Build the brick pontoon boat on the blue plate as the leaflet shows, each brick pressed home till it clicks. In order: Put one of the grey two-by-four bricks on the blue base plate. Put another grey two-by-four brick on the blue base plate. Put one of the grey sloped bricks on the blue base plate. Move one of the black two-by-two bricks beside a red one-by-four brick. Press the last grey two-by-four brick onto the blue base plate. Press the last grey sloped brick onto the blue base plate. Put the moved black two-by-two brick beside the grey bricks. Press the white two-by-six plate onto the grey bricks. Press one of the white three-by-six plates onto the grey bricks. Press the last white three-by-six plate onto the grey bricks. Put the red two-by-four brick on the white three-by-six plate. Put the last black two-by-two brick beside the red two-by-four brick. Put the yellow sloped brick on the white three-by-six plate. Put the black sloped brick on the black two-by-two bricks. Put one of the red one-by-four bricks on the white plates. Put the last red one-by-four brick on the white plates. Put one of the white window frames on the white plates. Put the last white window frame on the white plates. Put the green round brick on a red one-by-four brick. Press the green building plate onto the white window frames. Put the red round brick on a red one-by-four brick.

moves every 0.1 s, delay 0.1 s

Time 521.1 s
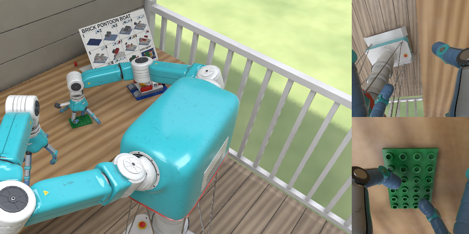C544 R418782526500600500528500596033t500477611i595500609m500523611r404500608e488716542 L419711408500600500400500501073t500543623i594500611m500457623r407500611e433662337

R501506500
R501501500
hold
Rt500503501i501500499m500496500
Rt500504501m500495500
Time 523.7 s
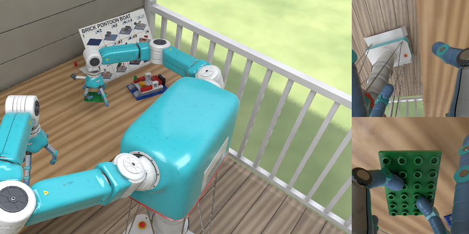C544 R437758543499600500568501573027t500480611i582500619m500520611r420500620e506705567 L419711408500600500400500501073t500543623i594500611m500457623r407500611e433662337

R540499537500519499500
R540499537500519500500
R540499538500519500500
R540498538500519500500
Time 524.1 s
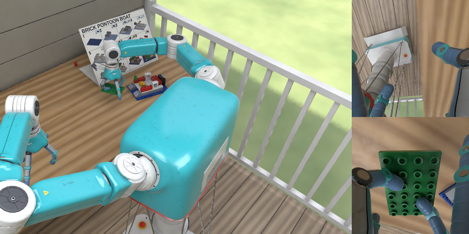C544 R454758560499600500586501551027t500480611i582500619m500520611r423500622e525704578 L419711408500600500400500501073t500543623i594500611m500457623r407500611e433662337

R541499538500519500500
R541499538500519500500
R541499538500519499500
R540498537500518500500
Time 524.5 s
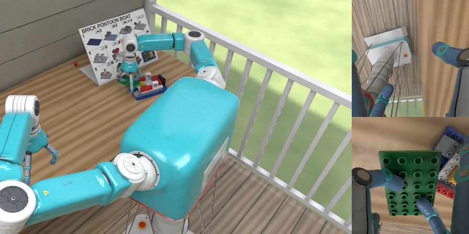C544 R471758577499600500597501524027t500480611i582500619m500520611r424500622e544700583 L419711408500600500400500501073t500543623i594500611m500457623r407500611e433662337

R540499537500518500500
R538502536500519500500
R534505532501519500500
R524510522501516500500
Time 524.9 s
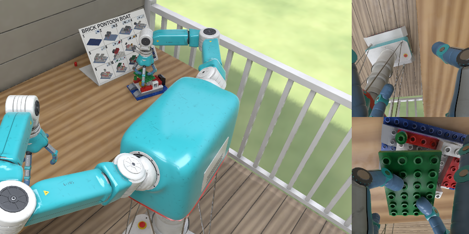C544 R488759593499600500600501496027t500480611i582500619m500520611r424500622e560696584 L419711408500600500400500501073t500543623i594500611m500457623r407500611e433661337

R513513512500513500500
R505509504500507499500
hold
R500499499500500500500
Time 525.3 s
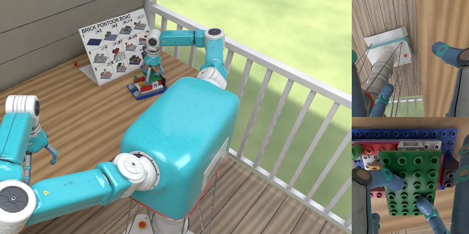C544 R495763599500600501597500477027t500480611i582500619m500520611r424500622e565696584 L419711408500600500400500501073t500543623i594500611m500457623r407500611e433662337

hold
hold
R500501500499500500500
R501503500498500499500
R501504500
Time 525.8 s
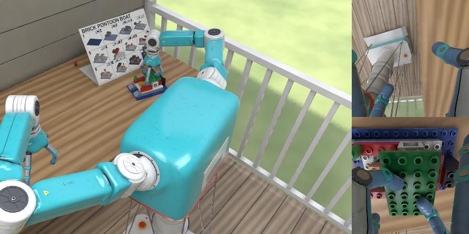C544 R495764599500600500597500477027t500480611i582500619m500520611r424500622e564696584 L419711408500600500400500501073t500543623i594500611m500457623r407500611e433661337

R501504500
hold
hold
hold
